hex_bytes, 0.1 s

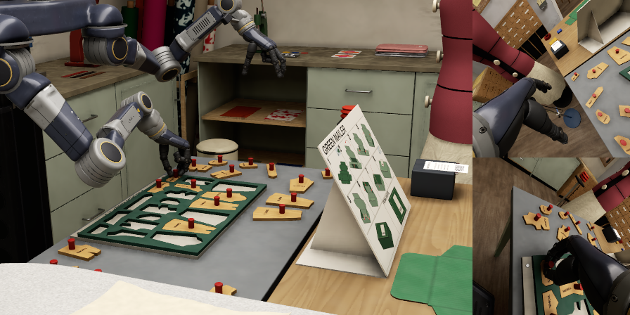R -184 578 1787, 3 100 -6, 83 1 56, 12, tips 15 33 124, 24 60 125, 6 59 125, -10 40 63, -21 39 57. L 79 323 1995, 0 100 0, -93 0 36, 96, tips 15 12 123, 23 -106 124, 6 -106 125, -10 -40 66, -21 -39 60. Base. Camera 612, 0 29 96, 100 1 0

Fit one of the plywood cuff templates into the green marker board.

7FF7FF7E7800800800B7D7FF7D880080082780080082F7FF8017FE8157FD800815800800800800800800000800800800800800800800800800800800800800800800800800800
